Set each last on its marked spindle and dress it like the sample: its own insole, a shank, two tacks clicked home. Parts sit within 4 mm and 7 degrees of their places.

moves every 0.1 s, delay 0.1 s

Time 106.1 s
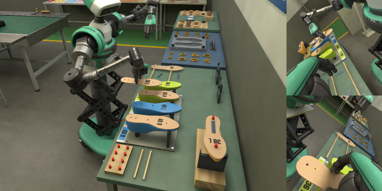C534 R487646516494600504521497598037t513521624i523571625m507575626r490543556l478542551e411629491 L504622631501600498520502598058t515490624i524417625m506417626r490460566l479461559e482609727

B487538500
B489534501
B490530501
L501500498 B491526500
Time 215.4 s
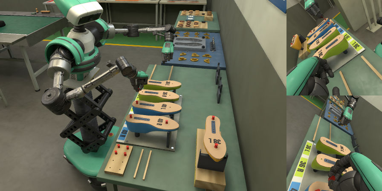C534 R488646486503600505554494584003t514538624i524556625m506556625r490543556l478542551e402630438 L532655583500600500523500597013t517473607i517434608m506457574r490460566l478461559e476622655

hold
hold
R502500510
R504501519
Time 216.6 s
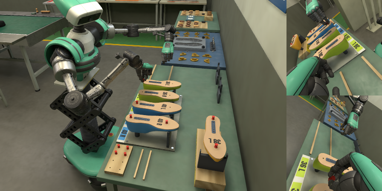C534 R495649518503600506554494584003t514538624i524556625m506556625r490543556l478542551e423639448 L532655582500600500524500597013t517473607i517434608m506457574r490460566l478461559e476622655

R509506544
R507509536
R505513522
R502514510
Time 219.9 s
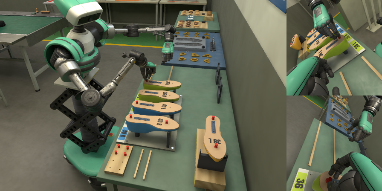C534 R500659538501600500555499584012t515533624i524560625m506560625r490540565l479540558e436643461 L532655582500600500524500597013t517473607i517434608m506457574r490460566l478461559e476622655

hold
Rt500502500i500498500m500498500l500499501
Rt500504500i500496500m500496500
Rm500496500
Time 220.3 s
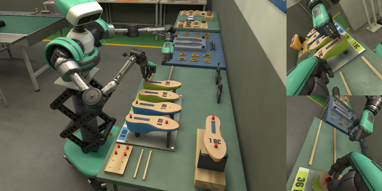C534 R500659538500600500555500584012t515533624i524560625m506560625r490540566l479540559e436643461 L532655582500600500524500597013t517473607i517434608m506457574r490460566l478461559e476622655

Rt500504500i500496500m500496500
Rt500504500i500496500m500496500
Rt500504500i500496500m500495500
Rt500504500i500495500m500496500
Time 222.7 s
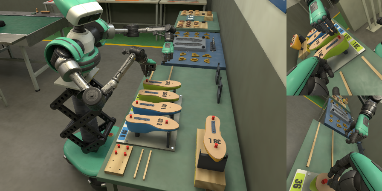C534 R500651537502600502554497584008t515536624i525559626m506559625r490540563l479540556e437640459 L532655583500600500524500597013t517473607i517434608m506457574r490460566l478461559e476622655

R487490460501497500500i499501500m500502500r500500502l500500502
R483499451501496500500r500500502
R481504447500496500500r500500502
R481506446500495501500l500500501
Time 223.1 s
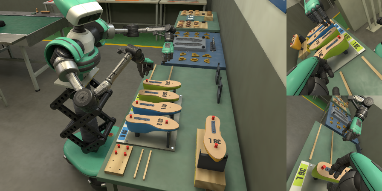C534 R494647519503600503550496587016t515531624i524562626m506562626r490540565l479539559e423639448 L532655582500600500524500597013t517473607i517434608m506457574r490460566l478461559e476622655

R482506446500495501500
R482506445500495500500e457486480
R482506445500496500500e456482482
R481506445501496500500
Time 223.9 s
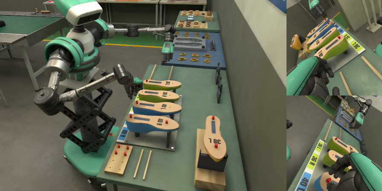C534 R479652473502600505537494593016t515531624i524562626m506562626r490540566l478540559e391625436 L532655582500600500524500597013t517473607i517434608m506457574r490460566l478461559e476622655

R481506445500496500500
R481506445500495500500
R481506446500495501500
R481506447500495501500
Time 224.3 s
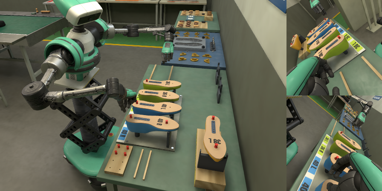C534 R472654450503600507531493595016t515531624i524562626m506562626r490540566l478540559e385618435 L531655582500600500524500597013t517473607i517434608m506457574r490460566l478461559e476622655

R482508448499495501500e503501500
R484513452499496500500e508508500
R486519458500496500500e511514501
R488529467500497501500e510516502
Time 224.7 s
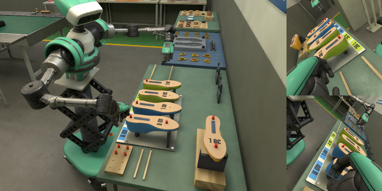C534 R465658429502600507526493596016t515531624i524562626m506562626r490540566l478540559e387620435 L532655582500600500524500597013t517473607i517434608m506457574r490460566l478461559e476622655

R492537477499498501500
R496544487
R498544494
R499536498
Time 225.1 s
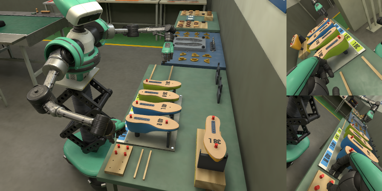C534 R462674420502600507523493597016t515531624i524562626m506562626r490540566l478540559e390627437 L532655582500600500524500597013t517473607i517434608m506457574r490460566l478461559e476622655

R500524500
R500512500
R500503500
hold
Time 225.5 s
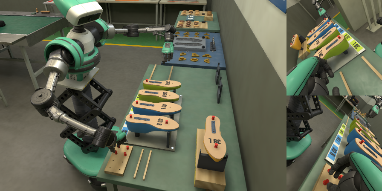C534 R462683420501600507523493597016t515531624i524562626m506562626r490540566l478540559e391630437 L532655582500600500524500597013t517473607i517434608m506457574r490460566l478461559e476622655

hold
hold
R500507500
R500513500
R500516500
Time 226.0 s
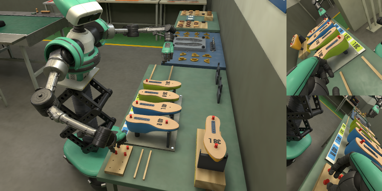C534 R462684420502600507523493597016t515531624i524562626m506562626r490540566l478540559e391630437 L532655582500600500524500597013t517473607i517434608m506457574r490460566l478461559e476622655

R500514500 L500500500
R500509500
R500503500
hold
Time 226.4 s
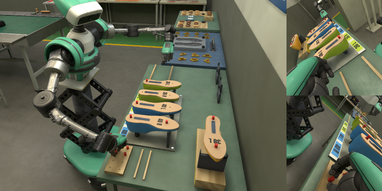C534 R462690420501600507523493597016t515531624i524562626m506562626r490540566l478540559e392633438 L532655582500600500524500597013t517473607i517434608m506457574r490460566l478461559e476622655

Rt500503500i500496500m500497500
Rt500505500i500494500m500495500
Rt500505500i500494500m500495500
Rt500505500i500494500m500494500
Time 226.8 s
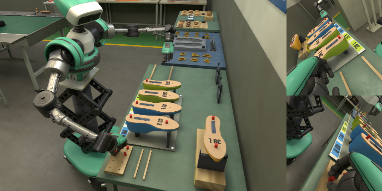C534 R462690420501600507523493597007t515535624i524557626m506558626r490540566l478540559e392633438 L532655582500600500524500597013t517473607i517434608m506457574r490460566l478461559e476622655

Rt500505500i500493500m500494500
Rt500501499i500497499m500499499
Rt500506498i499497498m500498498
Rt501510496i498496497m500496497r500500497l501500498
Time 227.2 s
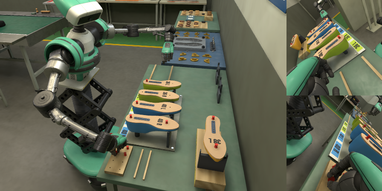C534 R462690420501600507523493597004t514535625i524552626m506556625r490540566l478540559e392633438 L532655582500600500524500597013t517473607i517434608m506457574r490460566l478461559e476622655

R500498500t502512496
R500490500t502510497i499498498m500497498r500500497l501500497
R500479500t502508497m500496498r500500497
R500465500t501507498l500500498
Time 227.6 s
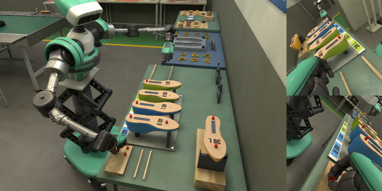C534 R462686420501600507523493597003t515537624i524554626m506557625r490540562l479540556e392631438 L532655582500600500524500597013t517473607i517434608m506457574r490460566l478461559e476622655

R500454500r500500497l500500498
R500449501
R502449504r500501497l500501498
R506454509t501508498i499495498m499495498l500501498
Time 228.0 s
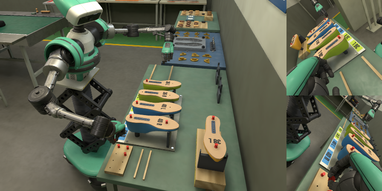C534 R462668420502600506523493597003t515537624i524554626m507557625r490540560l479540554e390626436 L532655582500600500524500597013t517473607i517434608m506457574r490460566l478461559e476622655

R511460515501501500500r500501498l500501498
R516469523501502500500t502509497r500501498l500501498e506496499
R520477529501503500500
R524485535500503500500t502510497m500495498r499501499
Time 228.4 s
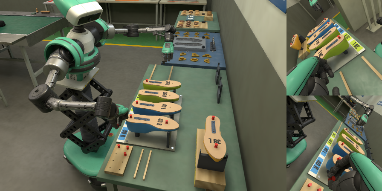C534 R468652429502600507526493596003t515538624i524554626m506556625r490542557l478541552e393623436 L532655582500600500524500597013t517473607i517434608m506457574r490460566l478461559e476622655

R528492540500503500500t501508497r499501499
R531496543500504500500t501507498m500496498
R532498544501505500500t501508498m500495498r500501499
R532498545501504500500t501510497i498494498
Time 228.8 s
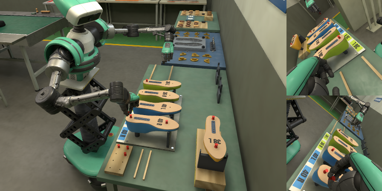C534 R479650445501600506530494595003t515537624i524554626m506556625r490542556l478542551e398627437 L532655582500600500524500597013t517473607i517434608m506457574r490460566l478461559e476622655

R532498545501504499500m500494498
R532497545500504499500
R532497545500504499500
R532498545500504500500
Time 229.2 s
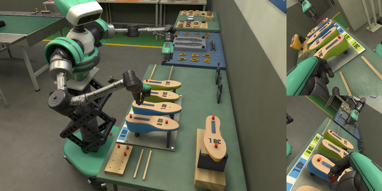C534 R492649464502600506535493593003t515537624i524554626m506556626r490543556l478542551e408632440 L532655582500600500524500597013t517473607i517434608m506457574r490460566l478461559e476622655

R531498545500505500500
R532498545501505499500e529504514
R532498545501504499500
R531498545500504499500
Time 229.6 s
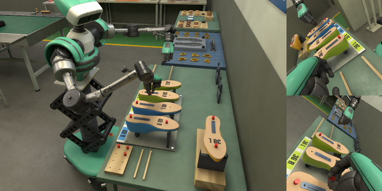C534 R506648483502600507541493591003t515537624i524554626m506556626r490543556l478542551e421635446 L532655582500600500524500597013t517473607i517434608m506457574r490460566l478461559e476622655

R531498545500504500500
R532497545500504500500
R532498545500504499500
R532498545500505499500
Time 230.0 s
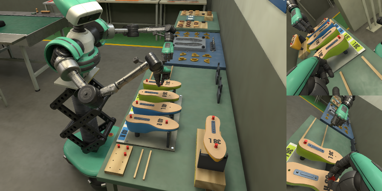C534 R521647504502600506547494588003t515537624i524554626m506556626r490543556l478542551e439635458 L532655582500600500524500597013t517473607i517434608m506457574r490460566l478461559e476622655

R532498545500505499500
R531499544500504499500
R530501542500504500500
R525510535
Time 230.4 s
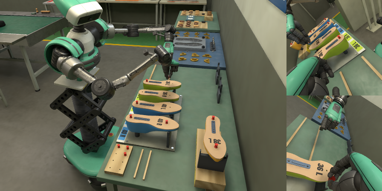C534 R534647523503600506552494585003t515537624i524554626m506556626r490543556l478542551e451632471 L532655582500600500524500597013t517473607i517434608m506457574r490460566l478461559e476622655

R519519526500503499500
R511523514
R505521505
R501513500
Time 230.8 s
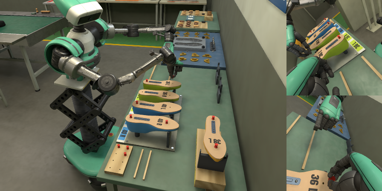C534 R539654531503600505555494584003t515537624i524554626m506556626r490543556l478542551e453633477 L532655583500600500524500597013t517473607i517434608m506457574r490460566l478461559e476622655

hold
hold
hold
R499503500
R499507500
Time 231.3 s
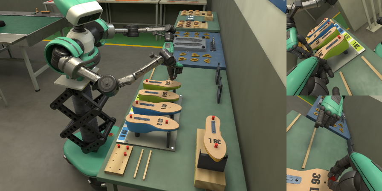C534 R539656531504600506554493584003t515537624i524554626m506556626r490543556l478542551e453635477 L532655583500600500524500597013t517473607i517434608m506457574r490460566l478461559e476622655

R499510500
R500510500
R500510500e498502498
R500509500
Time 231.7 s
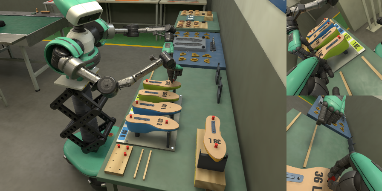C534 R539661531504600506554493584003t515537624i524554626m506556626r490543556l478542551e452637477 L532655582500600500524500597013t517473607i517434608m506457574r490460566l478461559e476622655

R500505500
hold
hold
hold
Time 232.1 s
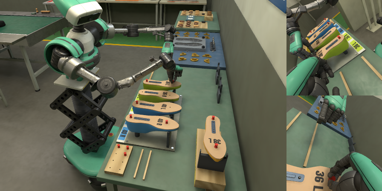C534 R539661531504600506555493584003t515537624i524554626m506556625r490543556l478542551e452637477 L531655583500600500524500597013t517473607i517434608m506457574r490460566l478461559e476622655

R500500501
R500497501
R500500501t500510497i499495498m499494497
R500504501
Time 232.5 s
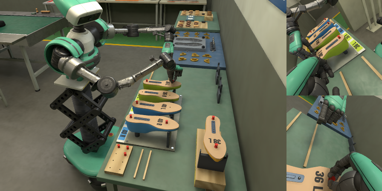C534 R539661531504600506554493584003t515537624i524554626m506556626r490543556l478542551e452637477 L532655582500600500524500597013t517473607i517434608m506457574r490460566l478461559e476622655

hold
hold
R500500500
hold
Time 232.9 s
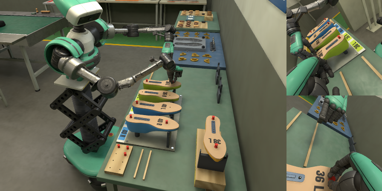C534 R539662531504600506554493584002t515537624i524554625m505556625r490543556l478542551e452637477 L532655582500600500524500597013t517473607i517434608m506457574r490460566l478461559e476622655

Rt500508498i499497499m500496498
Rt500503499i500499499m500499499
Rt500499500i500501500m500501500
Ri500501500m500501500
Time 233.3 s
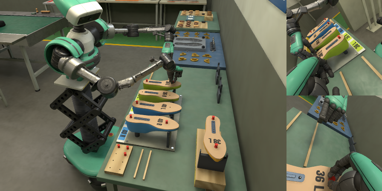C534 R539662531504600506554493584004t515537624i524555625m505557625r490543556l478542551e452637477 L532655582500600500524500597013t517473607i517434608m506457574r490460566l478461559e476622655

Rt500498500i500502500m500502500
Rt500498500i500502500m500502500
Rt500497500i500503500m500503500
Ri500503500r500500501
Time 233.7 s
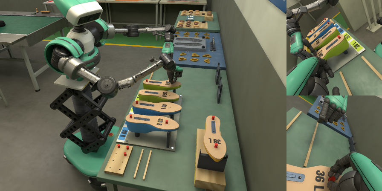C534 R539662531504600506554493584008t515535624i524557625m505559625r490543556l478542551e452637477 L532655582500600500524500597013t517473607i517434608m506457574r490460566l478461559e476622655

Rt500499500i500504500r500499502l500499504
Rm501501500r500498506l500499503
R500499500r500499504l501498506
R500495500l501499504
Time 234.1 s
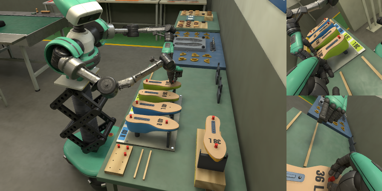C534 R539662531504600506554493584013t515533624i524561625m506561625r490541561l478540555e452637477 L532655582500600500524500597013t517473607i517434608m506457574r490460566l478461559e476622655

R500491500r500498503l500500503
R500490500497500502500r500498504l500500502
R501492500495500504500
R501496500495500504500r500500502
